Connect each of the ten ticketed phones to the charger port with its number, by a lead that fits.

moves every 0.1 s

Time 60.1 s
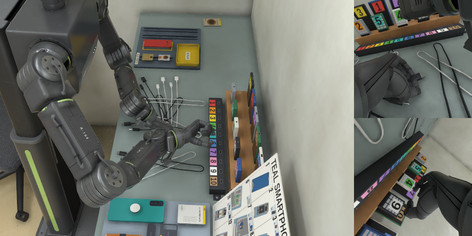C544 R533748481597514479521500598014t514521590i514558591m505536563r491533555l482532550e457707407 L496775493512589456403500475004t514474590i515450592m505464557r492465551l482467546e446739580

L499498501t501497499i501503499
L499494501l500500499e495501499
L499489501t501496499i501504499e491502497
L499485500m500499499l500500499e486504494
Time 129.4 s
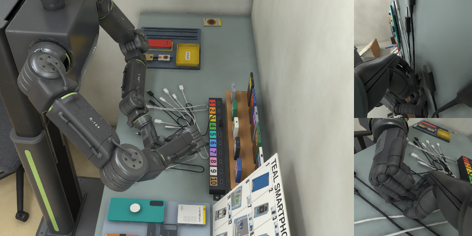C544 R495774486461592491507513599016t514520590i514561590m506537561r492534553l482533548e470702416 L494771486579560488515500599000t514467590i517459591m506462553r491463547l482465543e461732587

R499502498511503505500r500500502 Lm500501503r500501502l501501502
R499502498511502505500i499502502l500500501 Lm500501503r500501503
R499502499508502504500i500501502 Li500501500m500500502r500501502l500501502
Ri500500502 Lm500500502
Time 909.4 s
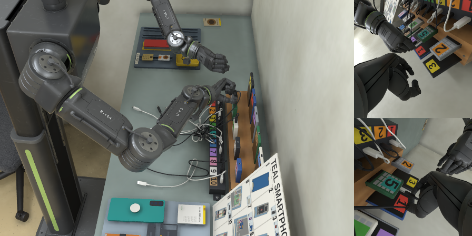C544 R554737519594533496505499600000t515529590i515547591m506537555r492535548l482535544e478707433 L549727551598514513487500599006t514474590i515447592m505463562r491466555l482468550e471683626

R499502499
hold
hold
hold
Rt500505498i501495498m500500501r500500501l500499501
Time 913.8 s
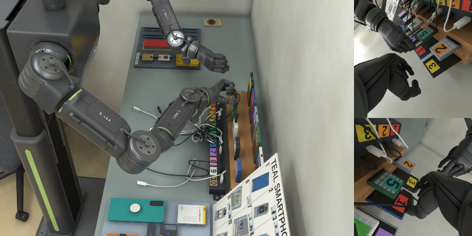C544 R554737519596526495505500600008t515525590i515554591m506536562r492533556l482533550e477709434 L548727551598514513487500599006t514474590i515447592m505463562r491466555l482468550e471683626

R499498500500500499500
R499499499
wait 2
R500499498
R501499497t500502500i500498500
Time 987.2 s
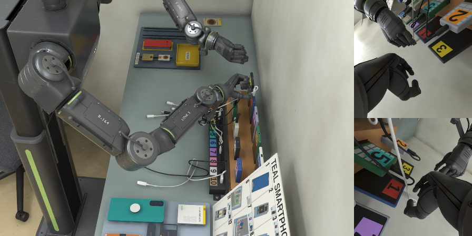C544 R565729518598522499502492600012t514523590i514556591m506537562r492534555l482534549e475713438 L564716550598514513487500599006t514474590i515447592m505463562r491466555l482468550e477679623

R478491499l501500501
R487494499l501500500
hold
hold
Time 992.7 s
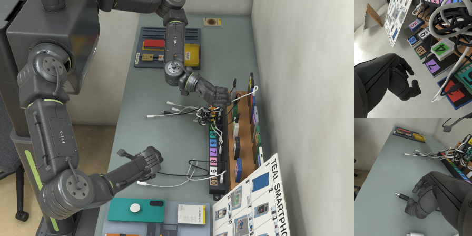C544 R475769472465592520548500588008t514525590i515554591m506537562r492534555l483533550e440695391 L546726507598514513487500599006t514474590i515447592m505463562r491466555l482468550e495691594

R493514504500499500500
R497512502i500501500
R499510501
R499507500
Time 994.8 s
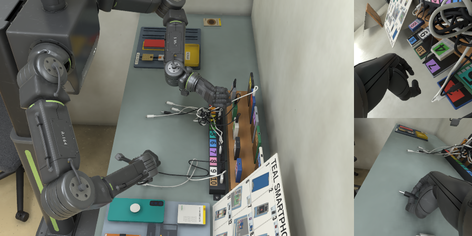C544 R472775473465592519547500588000t515529590i516547591m506537557r492534552l482533546e441698392 L547726507598514513487500599006t514474590i515447592m505463562r491466555l482468550e495691594

R499500501t501504498i501497498m500500499
R499497501t501506497i501495497m500500498r500501498l500501499
R499493501t501508497i501494496l500500498
R499487501t500504499i500496498m500500498r500500498l500500498
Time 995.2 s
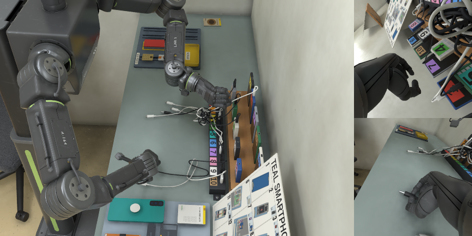C544 R472774473465592519547500588000t515529589i516546591m506537555r492535549l482534545e441698392 L547726506598515513487500599006t514474590i515447592m505463562r491466555l482468550e495691594

R499481500t500503500i500497499r499501499l500501499
R500473501499500499500t500503499
R502466501499499497500
R508461502497498491500e500481493
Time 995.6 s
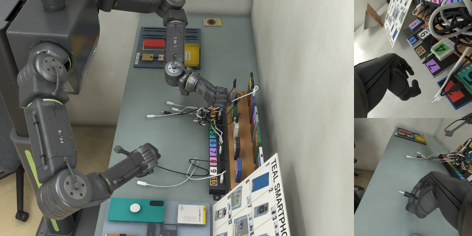C544 R473765473466592518547500588000t515529590i515547592m506537554r491535548l482535544e440694390 L547726506598514513487500599006t514474590i515447592m505463562r491466555l482468550e495691594

R515461502496496485500
R520467503494496480500i501497498l500499500
R522473504494495478500
R522478504494495477500
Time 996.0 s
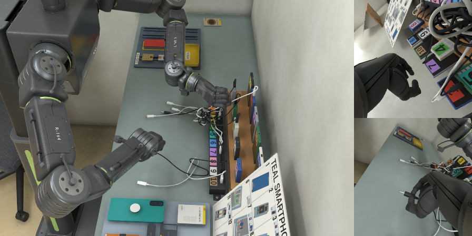C544 R479756474483598512543496590000t515529590i516547592m506537554r491535548l482534544e440689389 L547726507598514513487500599006t514474590i515447592m505463562r491466555l482468550e495692594

R522481504494495476500
R522482503493495476500
R522482503493495476500
R522482503493494477500
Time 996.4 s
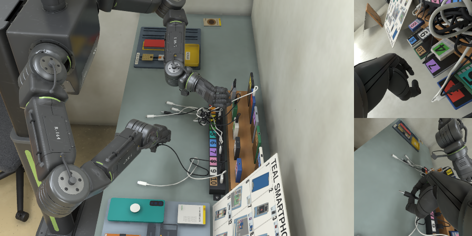C544 R489749474513599504535492593000t515529590i516547592m506537554r491535548l481534544e440688389 L547726507598514513487500599006t514474590i515447592m505463562r491466555l482468550e495692594

R522482503494494477500
R522483503494495476500
R522483503494495476500
R522483503493495476500
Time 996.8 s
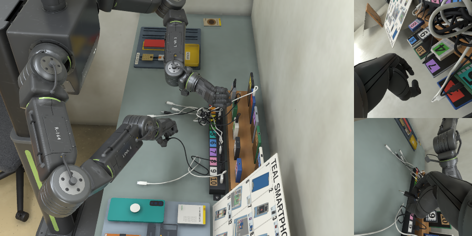C544 R497743475538592499526490596000t515529590i516547592m506537554r491535548l481534544e441689389 L547726507598514513487500599006t514474590i515447592m505463562r491466555l482468550e495692594

R522483503493495476500
R523483503493495476500
R523483503493495476500
R525484503493495476500
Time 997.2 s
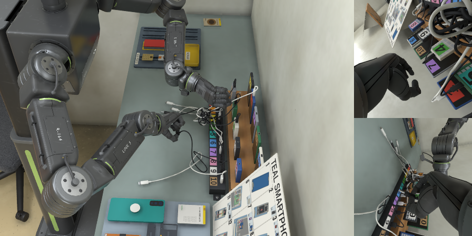C544 R506737476562579495518492598000t515529590i516547592m506537554r491535548l481534544e442691390 L547726507598514513487500599006t514474590i515447592m505463562r491466555l482468550e495692594

R527485502493495477500
R531486502493495477500
R535487501493495477500
R542489501494494476500t501504498i500496498
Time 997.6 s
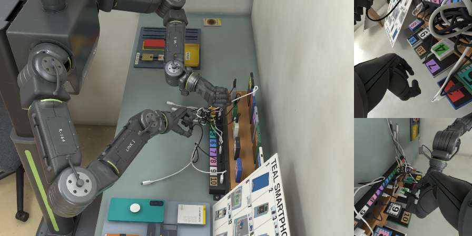C544 R517732476580560494511496599000t515529590i516547592m506537554r491535548l481534544e444694392 L547726507598514513487500599006t514474590i515447592m505463562r491466555l482468550e495692594

R546491501494495477500t502504498
R535494501496496484500t502505498i501495497m500501499r500501499l501501499
R519497501497498491500t501506498i501494497
Rt500507497i501493496l500501499
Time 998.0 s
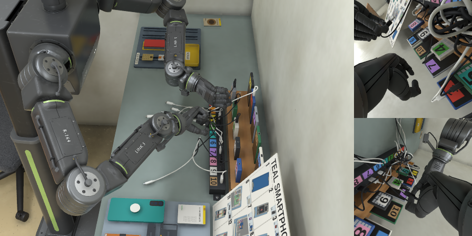C544 R528730476589545495506499600000t516530590i516547591m506538553r491536548l482535543e448697395 L547726507598515513487500599006t514474590i515447592m505463562r491466555l482468550e495692594

Rt500504498i501496498m500500499r500500499
Rt500502499i501497498
Rm500500501r500499500l501499501
Rr500500501
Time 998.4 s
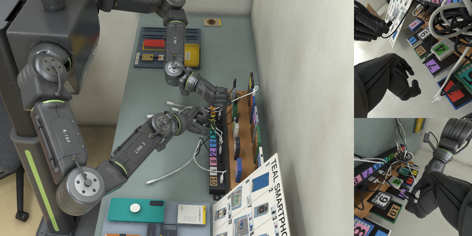C544 R528730476590544495506499600001t516529590i516547591m506538553r491536547l482535543e448697395 L547726507598514513487500599006t514474590i515447592m505463562r491466555l482468550e495692594

hold
hold
hold
hold
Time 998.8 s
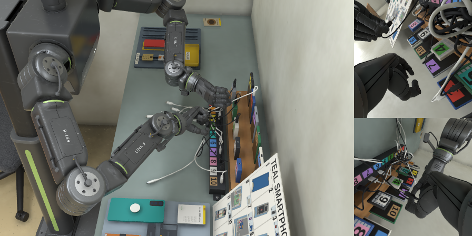C544 R528730477590544495506499600001t516529590i516547591m506538554r491536548l482534544e448697395 L547726507598514513487500599006t514474590i515447592m505463562r491466555l482468550e495692594

hold
hold
hold
hold
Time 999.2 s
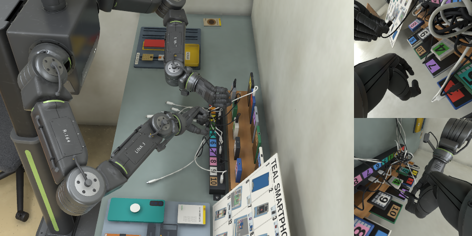C544 R528730477590544495506499600001t516529590i516547591m506538554r491536548l482534544e448697395 L547726507598514513487500599006t514474590i515447592m505463562r491466555l482468550e495692594

hold
hold
hold
hold
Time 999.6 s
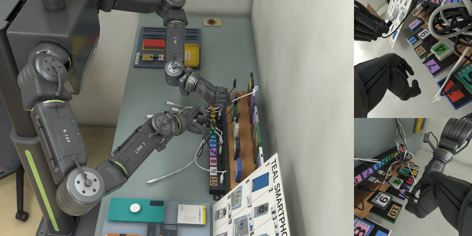C544 R528730477590544495506499600001t516529590i516547591m506538554r491536548l482534544e448697395 L547726507598514513487500599006t514474590i515447592m505463562r491466555l482468550e495692594

hold
hold
hold
hold
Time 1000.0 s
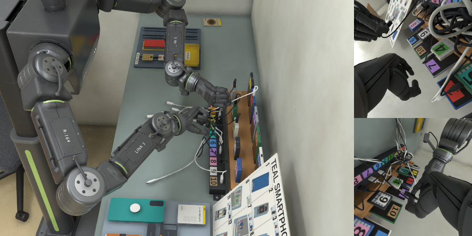C544 R528730477590544495506499600001t516529590i516547591m506538554r491536548l482534544e448697395 L547726507598514513487500599006t514474590i515447592m505463562r491466555l482468550e495692594

hold
R503500500500500499500
R521501500499499496500
R541503499498498493500
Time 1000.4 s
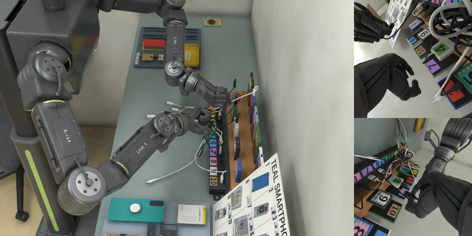C544 R532730476590542496505499600001t516529590i516547591m506538554r491536548l482534544e448697395 L546726507598514513487500599006t514474590i515447592m505463562r491466555l482468550e495692594

R553506498498499493500
R553508498499499495500t500504499m500499501
R543508499t500505498i500496498m500499500
R532506499i501495498m500500499r500500499l500501499
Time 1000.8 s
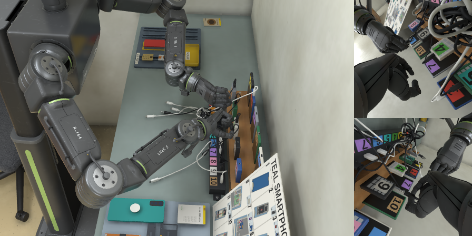C544 R547733476593538496504500600000t515529590i516547591m506537555r491536548l482534544e457699401 L547726507598515513487500599006t514474590i515447592m505463562r491466555l482468550e495692594

R518504499t501506497i501494497
Rt501507497
Rt501504498i500496498m500500499
Rt500503499i500497498
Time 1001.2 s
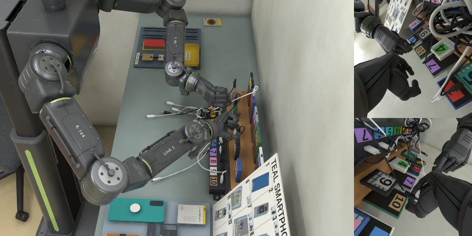C544 R552734476593537496504500600000t516530590i516547592m506538553r491536548l482535543e460699403 L547726507598514513487500599006t514474590i515447592m505463562r491466555l482468550e495692594

R499499501m500500501l500499501
Rr500500501
hold
R499499500499500500500 L496499501
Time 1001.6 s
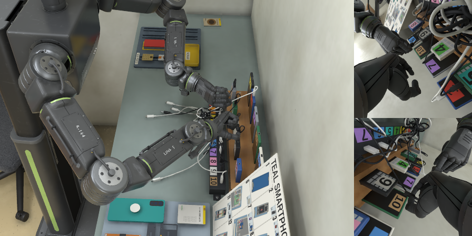C544 R552734476593537496504500600000t515529590i515547592m506538554r491536548l482534544e460699403 L547726507598514513487500599006t514474590i515447592m505463562r491466555l482468550e495692594

R499500500498500500500 L491499501
R499501499496500501500 L486499501
R499503500496500501500 L482499501e499501501
R499504500496500501500 L481499501e499501501
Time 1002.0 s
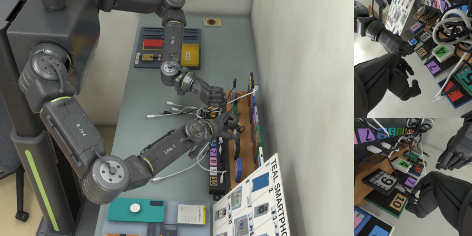C544 R552734475592538495504504600000t515529590i515547592m506538554r491536548l482534544e461697403 L542726507598515513487500599006t514474590i515447592m505463562r491466555l482468550e494692594

R499505500 L481499501e499501501
R499504500 L485499501
Rt500502499m500499501l501500501 L490499501
L495500501
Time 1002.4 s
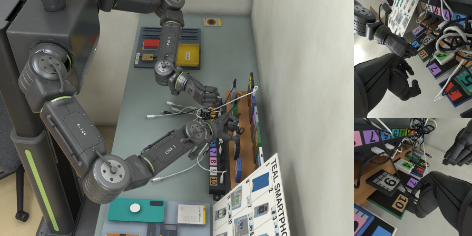C544 R552736475592538494504506600000t515529590i515547591m506537555r491536549l482534544e461697403 L538726507598514513487500599006t514474590i515447592m505463562r491466555l482468550e494693595

hold
hold
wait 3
R499499501500500502500 L502499507
R499499501499500503500 L506499513
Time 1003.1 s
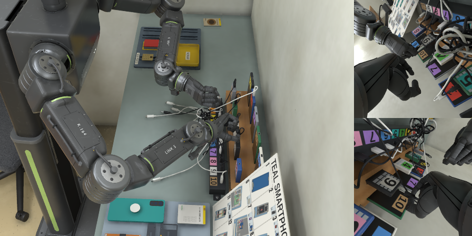C544 R552736475592538494504506600000t515529590i516547591m506537555r492536549l482534545e461697403 L538726507598515513487500599006t514474590i515447592m505463562r491466555l482468550e494693595

R499499501499500505500 L509499518
R499500501498500505500e510484500 L510499520
L510499520
R499499500 L510499519
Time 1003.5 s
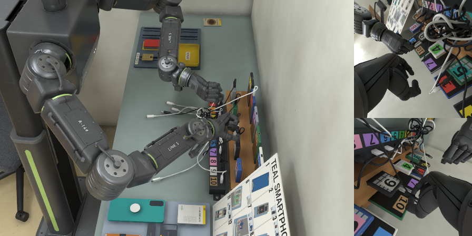C544 R552736475590543494504507600000t515529590i516547591m506537555r492536549l482534545e464693403 L541726513598515513487500599006t514474590i515447592m505463562r491466555l482468550e492691600

L507499514
L503499508
hold
hold
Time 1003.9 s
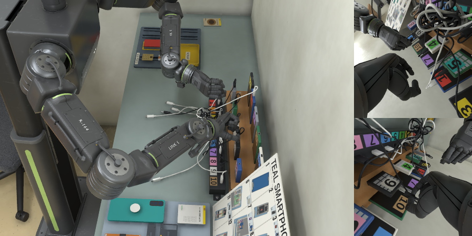C544 R552736475590543493504508600000t515529590i516547591m506537555r492536549l482534545e464692403 L543726517598514513487500599006t514474590i515447592m505463562r491466555l482468550e490690603

hold
L499500500
hold
R499499501501500499500 L496500500
R499499500502500497500 L491499501
R499500500502500496500 L486499501e499500501
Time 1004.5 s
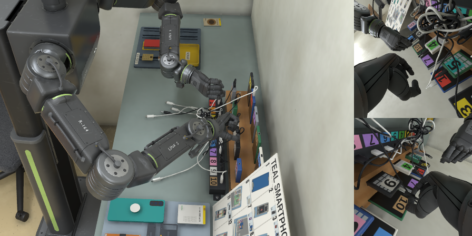C544 R552736475591542494504506600000t515529590i516547591m506537555r492536549l482534545e464693403 L542726517598515513487500599006t514474590i515447592m505463562r491466555l482468550e490690603

L482499501e499501501
L481499501e499501501
L481499501
L485499501
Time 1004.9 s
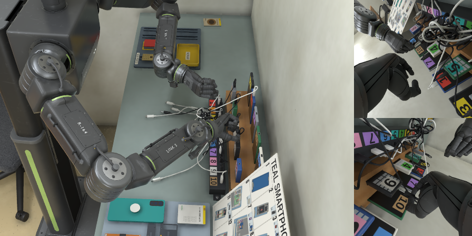C544 R552736475591540494504505600000t515529590i516547591m506537555r492536549l482534545e462696403 L536726517598514513487500599006t514474590i515447592m505463562r491466555l482468550e490691604

L490500501
L495500501
hold
hold
R499498501498500501500 L502499506
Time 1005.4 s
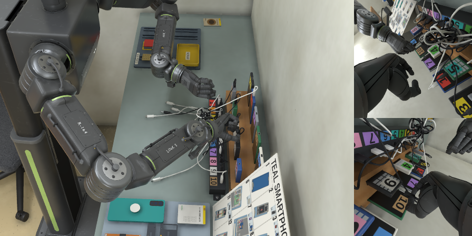C544 R552736475591540494504506600000t515529590i516547591m506537555r492536549l482534545e462696403 L535726517598514513487500599006t514474590i515447592m505463562r491466555l482468550e489691604

R499498500497500503500 L506500513
R499498500497500503500 L509499518
L510499520
L510499520
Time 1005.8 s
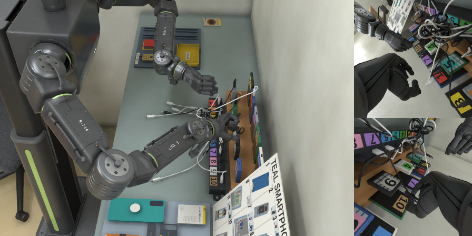C544 R552736475590542493504508600000t515529590i516547591m506537555r492536549l482534545e464693403 L537726522598515513487500599006t514474590i515447592m505463562r491466555l482468550e487690608

L510499519
L507500514
hold
hold
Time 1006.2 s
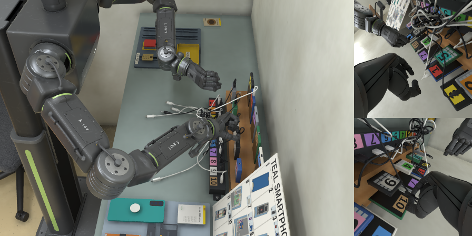C544 R552736475590543493504509600000t515529590i516547591m506537555r492536549l482534545e464692403 L540726527598514513487500599006t514474590i515447592m505463562r491466555l482468550e484688612

hold
L499499500
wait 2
R499500501502500498500 L493499500e501498499
R499500501503500496500 L488499500
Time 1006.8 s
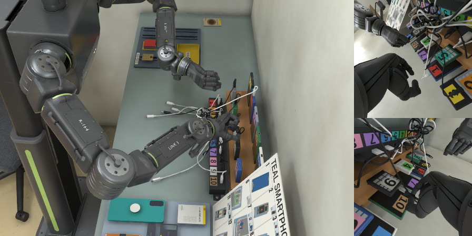C544 R552736475590542493504508600000t515529590i516547591m506537555r492536549l482534545e464693403 L540726527598515513487500599006t514474590i515447592m505463562r491466555l482468550e484688612

R499500500504500494500 L483499501
R498500499505501493500 L481499501
R498500499505501492500 L481499501
R499500500505500492500 L482499501
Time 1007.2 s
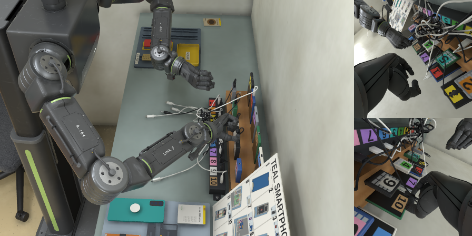C544 R552736475593535495505502600000t515529590i516547591m506537555r492536549l482534545e460700404 L534726527598515513487500599006t514474590i515447592m505463562r491466555l482468550e483688613

R499500500505500492500 L487500501
R499499500505500492500t500503499i501498499
R499500500505500492500r500499501
R499500499505501492500
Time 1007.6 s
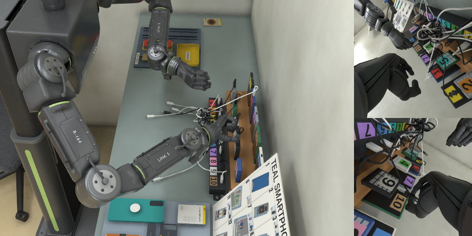C544 R552736476596528497504496600000t515529590i516547591m506537555r492535549l482534545e455708406 L531726527598515513487500599006t514474590i515447592m505463562r491466555l482468550e482689614

R499500500505500493500i500497499
R499500499505501493500 L499499500
Rt500503499
hold
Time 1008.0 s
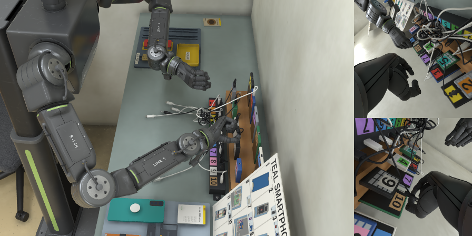C544 R552736475598521498504491599000t515529590i516547592m506537555r492535550l482534545e450715409 L531726527598515513487500599006t514474590i515447592m505463562r491466555l482468550e482689614

hold
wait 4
L499500499
hold
hold
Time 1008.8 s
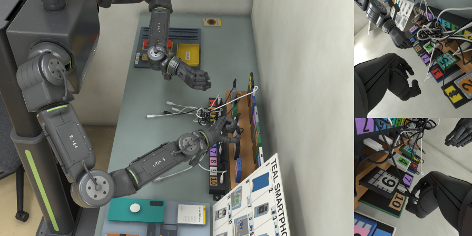C544 R552736475598521498505490599000t515529590i516547592m506537555r492535550l482534545e450716410 L531726527598514513487500599006t514474590i515447592m505463562r491466555l482468550e483689614

hold
R499499500500500502500 L506493494
R499499500499500504500 L516486488
R499499501498500507500 L528480479e520489481
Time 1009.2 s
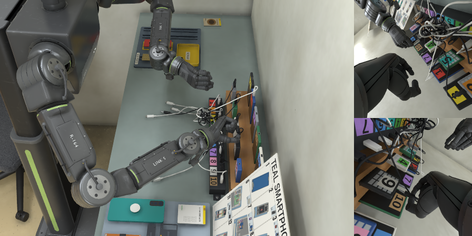C544 R552736476597523497505491599000t515529590i516547592m506537555r492535550l482534545e450715409 L534724525598514513487500599006t514474590i515447592m505463562r491466555l482468550e484689612

R499500500497500507500 L536478473e524487475
R499500499498500506500i501496498 L542479468e526488469
R499500499 L546483466e525490466
L547491465499500499500e523495463
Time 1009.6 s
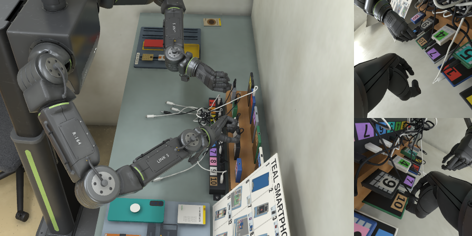C544 R552736475596529497505493600000t515529590i516547592m506537555r492535550l482534545e454710406 L549718515598514513487500599006t514474590i515447592m505463562r491466555l482468550e492685604

L546499466e521499460
L540505470
L532508476500500500500
L520507485
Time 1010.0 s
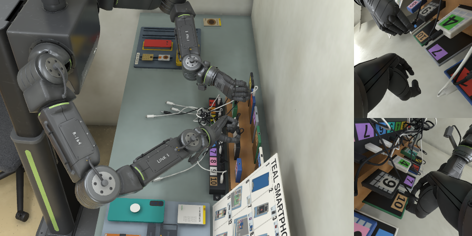C544 R552736475596529497505493600000t515529590i516547592m506537555r492535550l482534545e454709406 L561719506598514513487501599006t514474590i515447592m505463562r491466555l482468550e498685592

hold
hold
hold
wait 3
R499500501500500499500
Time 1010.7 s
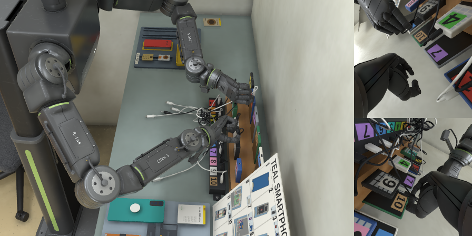C544 R552736475596529497505493600000t515529590i516547592m506537555r492535550l482534545e454709406 L563720504598514513487501599006t514474590i515447592m505463562r491466555l482468550e499686589

hold
R499501501501500499500
R500502501
hold
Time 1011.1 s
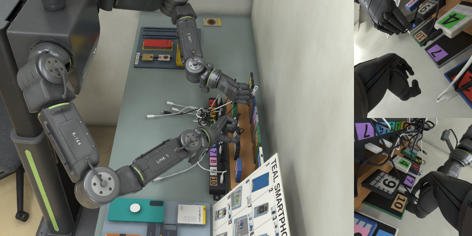C544 R552736475596529497505493600000t515529590i516547592m506537555r492535550l482534545e453710407 L563720504598514513487501599006t514474590i515447592m505463562r491466555l482468550e499686589

R499502501
R499502500
R499502500
R499501500
